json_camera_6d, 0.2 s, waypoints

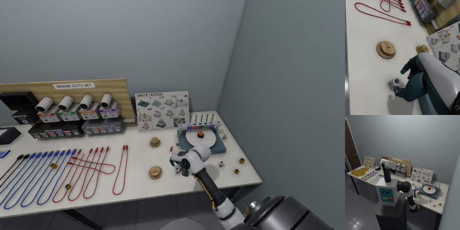R 27 291 703, 0 78 62, -83 -35 43, 20, tips 16 22 124, 15 72 125, 6 43 74, -10 40 66, -21 40 59. Base. Camera 738, 0 -78 -62
{"arm": {"position": [0.027, 0.291, 0.703], "rotation": [-0.551, 0.518, -0.654, -0.834, -0.345, 0.430], "gripper": 0.020, "thumb": [0.016, 0.022, 0.124], "index": [0.015, 0.072, 0.125], "middle": [0.006, 0.043, 0.074], "ring": [-0.010, 0.040, 0.066], "little": [-0.021, 0.040, 0.059]}, "base": [0.000, 0.000, 0.000]}

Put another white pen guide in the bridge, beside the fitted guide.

{"arm": {"position": [0.027, 0.295, 0.708], "rotation": [-0.552, 0.518, -0.654, -0.834, -0.346, 0.430], "gripper": 0.021, "thumb": [0.016, 0.022, 0.124], "index": [0.015, 0.071, 0.125], "middle": [0.006, 0.043, 0.074], "ring": [-0.010, 0.040, 0.065], "little": [-0.021, 0.040, 0.059]}, "base": [0.000, 0.000, 0.000]}
